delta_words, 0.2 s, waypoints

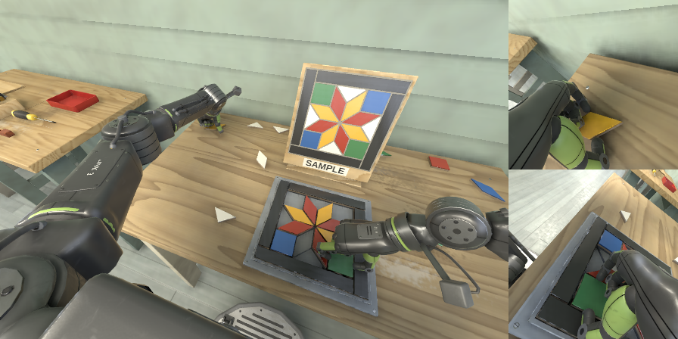R 196 461 140, -4 99 -11, -95 0 32, 29, tips 16 18 108, 16 78 108, 7 45 64, -10 43 56, -22 42 51. L -166 481 687, 9 99 7, 64 0 -77, 26, tips 16 -19 106, 17 -76 107, 7 -44 74, -10 -40 66, -21 -39 60. Base. Camera 476, 0 73 68, 100 0 0

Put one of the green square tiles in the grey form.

R left 1 up 2 tipaway 0 close 2t500499500i500501502m500500501r500500501l500500500 L up 3 away 1 cw 1 close 6t500496500i500505500m500500500r500500500l500500500 B500500500
